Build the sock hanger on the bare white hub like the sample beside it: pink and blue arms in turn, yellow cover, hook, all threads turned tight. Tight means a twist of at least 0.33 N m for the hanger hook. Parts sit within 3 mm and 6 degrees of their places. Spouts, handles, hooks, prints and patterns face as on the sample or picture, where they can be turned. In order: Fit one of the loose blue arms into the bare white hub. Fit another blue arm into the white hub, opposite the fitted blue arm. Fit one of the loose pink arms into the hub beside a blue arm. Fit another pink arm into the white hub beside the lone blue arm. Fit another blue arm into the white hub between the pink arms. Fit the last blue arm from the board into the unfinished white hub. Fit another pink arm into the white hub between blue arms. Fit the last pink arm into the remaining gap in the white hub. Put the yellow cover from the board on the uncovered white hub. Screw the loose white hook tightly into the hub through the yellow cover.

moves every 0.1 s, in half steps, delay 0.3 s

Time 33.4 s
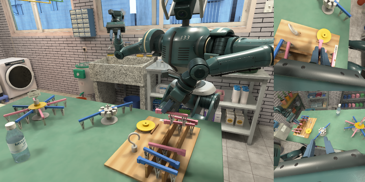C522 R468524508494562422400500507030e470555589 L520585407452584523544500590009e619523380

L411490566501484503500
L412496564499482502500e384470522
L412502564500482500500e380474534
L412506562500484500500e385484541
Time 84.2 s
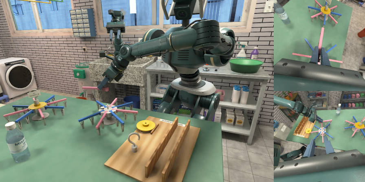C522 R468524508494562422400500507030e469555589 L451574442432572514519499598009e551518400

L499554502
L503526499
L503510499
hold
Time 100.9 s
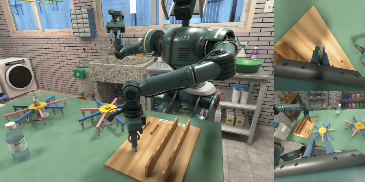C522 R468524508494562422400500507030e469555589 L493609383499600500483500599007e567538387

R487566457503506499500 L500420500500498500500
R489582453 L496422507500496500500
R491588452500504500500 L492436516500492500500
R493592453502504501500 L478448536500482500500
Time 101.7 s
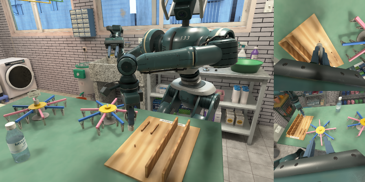C522 R465549492491564424401500512030e473567586 L490586388499600500473499596007e567528387

R502596462503504499500 L461480572500462500500
R505596464500504500500 L460482574500462500500
R504594466500504500500 L460486571500462500500
R505592469502504501500 L461488572500464500500
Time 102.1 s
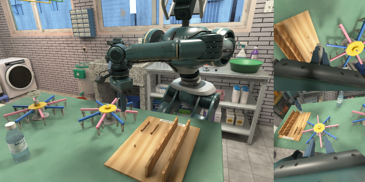C522 R465569484489565425401500515030e479577585 L482580403499600500449499586007e558524393

R504586475502504501500 L461492572500464500500
R503568486 L460494574499462502500
R500548496 L460498574499462502500
R500524500 L460502571500462500500
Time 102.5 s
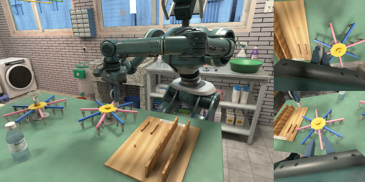C522 R466591476486565425402499518030e489588583 L473577420500600500425500567007e546522404

L461508570500464500500
L465516565502468501500
R500500500 L471526555501472503500
L483534532499482502500
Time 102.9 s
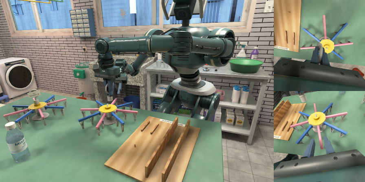C522 R467597476486565425402499518030e493589584 L464578436500600500410500544007e537523417

L493534512
L499522502
L500508500
hold
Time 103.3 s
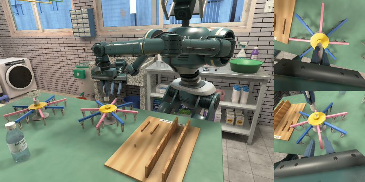C522 R466597476486565425402499518030e493589584 L460584443499600500405499531007e533526423

hold
R500502500 L500502500
R500508500 L499506502
R500512500 L501508503
R499512502 L501508503
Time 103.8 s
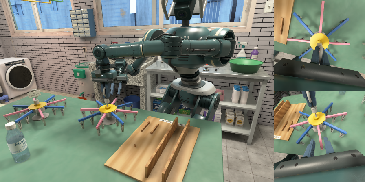C522 R466597476486565425402499518030e493589584 L460585443499600500405499531007e533527423

R499510502 L500510500
R499512502 L500510500
R500512500 L500510500
R500512500 L500510500
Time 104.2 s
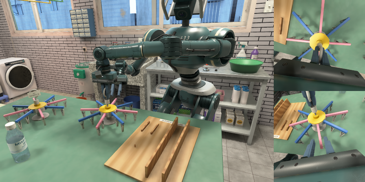C522 R466600476486565426402499518030e494590584 L460587444499600500405499531007e533527423

R500512500 L500510500
R499512502 L500510500
R499512502 L500510500
R499510502501502498500 L500508500
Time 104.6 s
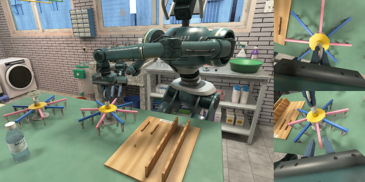C522 R466603476486565426402499518030e495590585 L460589444499600500405499531007e533529423

R500508500 L499510502500500500500
R500504500500500500500
hold
hold
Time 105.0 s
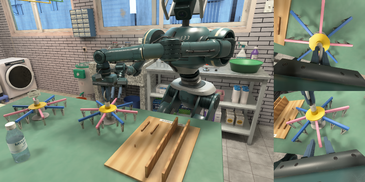C522 R466604476486565426402500519030e496590585 L460590444499600501405499531007e533529423

R500500500500500500482 L500510500500544500500
L500510500500590500500
L499510502500610500500
R498500499 L499510502500612500500
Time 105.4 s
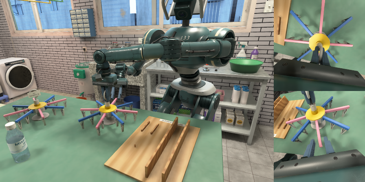C522 R467605476486565426402500518030e497591585 L460590444499600501406499533007e533529424

L499510502500614500500
L502510501500614500500
L502510501500614500500
L499510502500614500500
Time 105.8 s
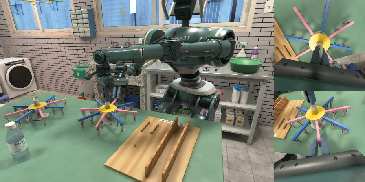C522 R467605476486565426402500518012e497591585 L460590444500600500456499590007e533530424

L499510502500614500500
L501510503500614500500
L501510503500612500500
L501510503500614500500
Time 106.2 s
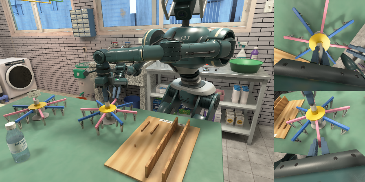C522 R467605476486565426402500518012e497591585 L460590444499600500544500590007e533531423

L501510503501614498500
L501510503501614498500
L501510503500614500500
L501508503500614500500
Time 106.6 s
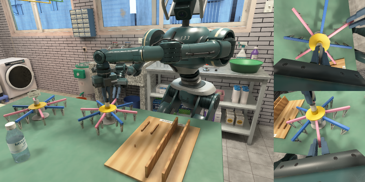C522 R467605476486565426402500518012e497591585 L460590444499600500591501540007e533532423

L501510503501614498500
L501510503501614498500
L503508504500614500500
L503508504500612500500
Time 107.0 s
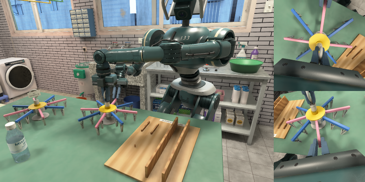C522 R466605476486565426402500518012e497591585 L460590444499600500588501453007e533532423

L502510501501614498500
L502510501501606498540
L502508501500568500540
L502508501500528500540
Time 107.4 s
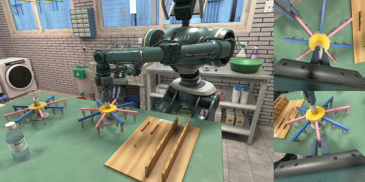C522 R466605476486565426402500518012e497591585 L460590444499600501527501404007e533533423

L500500500500506500540
L499500502500500500534
hold
L500500500
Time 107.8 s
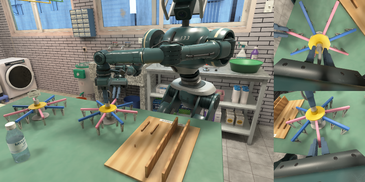C522 R466605476486565426402500518012e497591585 L460591444499600501497501400035e533534423

hold
hold
hold
L500500500500456500500
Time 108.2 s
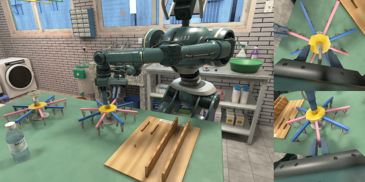C522 R466605476486565426402500518012e497591585 L460591444499600501497501400060e533534423

L500500500500412500500
L500500500500390500500
L500500500500388500500
L500500500500388500500
L500500500500388500500
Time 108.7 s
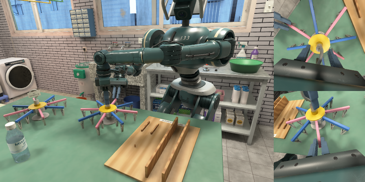C522 R466605476486565426402500518012e497591585 L460591444499600500537501407060e533533423

L500500500500388500500
L500500500500388500500
L500500500500388500500e502488501
L500500500500388500500
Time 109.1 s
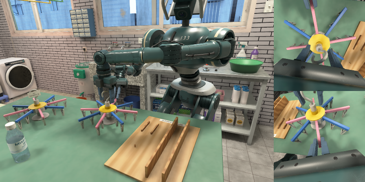C522 R466605476486565426402500518012e497591585 L460591444499600500593501462060e533533423

L500500500500388500500
L500502500502386501500
L500500500500388500500
L501500498500388500500
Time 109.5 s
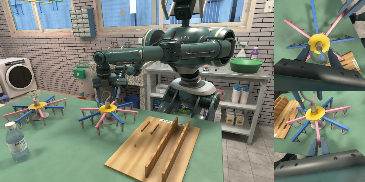C522 R466605476486565426402500518012e497590585 L460591444500600500595500531060e533531423

L500500500500388500500
L500500500500388500500
L500500500500388500500
L500500500500388500500
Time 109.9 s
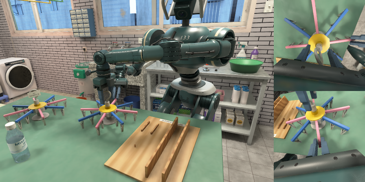C522 R466605476486565426402500518012e497590585 L460591444500600501534500594060e533531423

L500500500500388500500
L500500500500388500500
L500500500500388500500
L500500500500388500500
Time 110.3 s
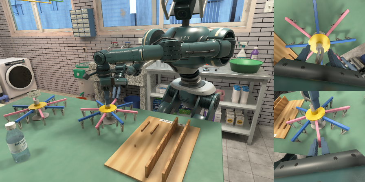C522 R466605476486565426402500518012e497590585 L460591444499600501455499589060e533530423

L500500500500388500500
L500500500500388500500
L500500500500388500500
L500500500500388500500
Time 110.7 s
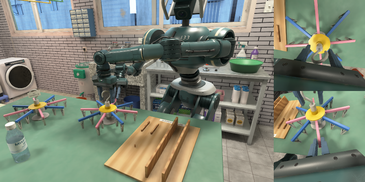C522 R466605476486565426402500518012e497590585 L460591444499600501404499529060e533529423

L500500500500388500500
L500500500500396500460
L500500500500432500460
L500500500500470500460
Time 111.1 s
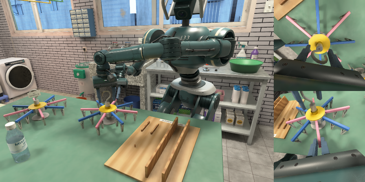C522 R466605476486565426402500518012e497590585 L460591444499600500408499460060e533528424

L500500500500492500460
L500500500500498500462
hold
hold
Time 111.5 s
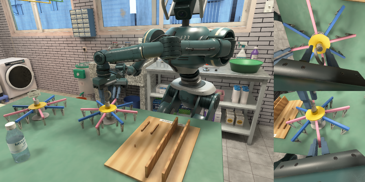C522 R466605476486565426402500518012e497590585 L460591444499600500440500420034e533528424

L500502500500502500500
hold
hold
L500500500500546500500
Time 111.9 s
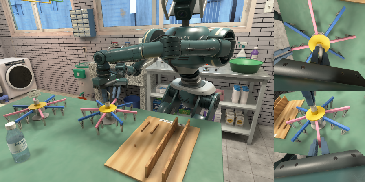C522 R466605476486565426402500518012e497590585 L460591444499600500441500419007e533528424

L500502500500590500500
L500502500500610500500
L502502501500612500500
L502502501500614500500
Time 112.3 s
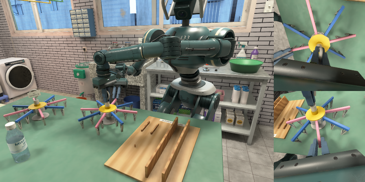C522 R466605476486565426402500518012e497590585 L460591444499600500432500427007e532528424

L501502503500614500500
L499500502500612500500
L500500500501612498500
L500500500500612500500
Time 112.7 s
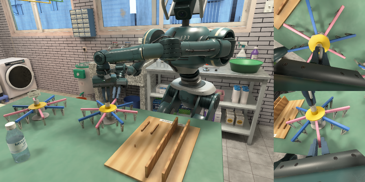C522 R466605476486565426402500518012e497590585 L460591444499600500400499499007e533529423

L500500500500612500500
L500500500500612500500
L500500500500612500500
L500500500500612500500
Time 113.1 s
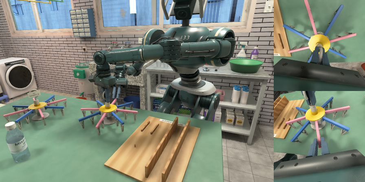C522 R466605476486565426402500518012e497590585 L460591444499600500437499578007e533530423

L501500498500612500500
L501500498500614500500
L501500498498612499500
L500500500498614499500
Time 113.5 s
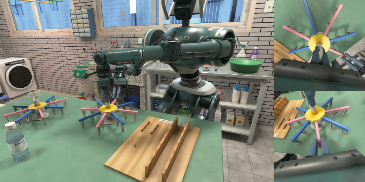C522 R466605476486565426402500518012e497590585 L460591444499600501503499600007e533531423

L500500500500612500500
L500500500500614500500
L500500500500612500500
L500500500500612500500
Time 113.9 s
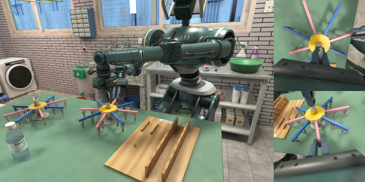C522 R466605476486565426402500518012e497590585 L460591444499600500574500567007e533532423

L500500500500612500500
L500500500500614500500
L497500501500612500500
L497500501499612502500
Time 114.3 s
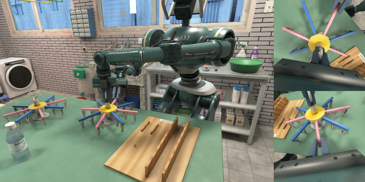C522 R466605476486565426402500518012e497590585 L460591444500600501600501492007e533533423

L500500500499614502500
L500500500500612500500
L500500500500606500540
L500500500500568500540
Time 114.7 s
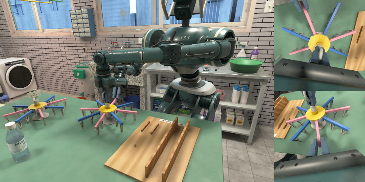C522 R466605476486565426402500518012e497590585 L460591444499600500555501416007e533533423

L502500501500526500540
L500500500500504500540
L500500500500500500534
hold
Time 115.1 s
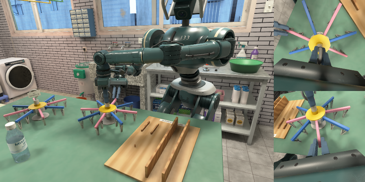C522 R466605476486565426402500518012e497590585 L460591444499600501497501400021e533533423

hold
hold
hold
hold
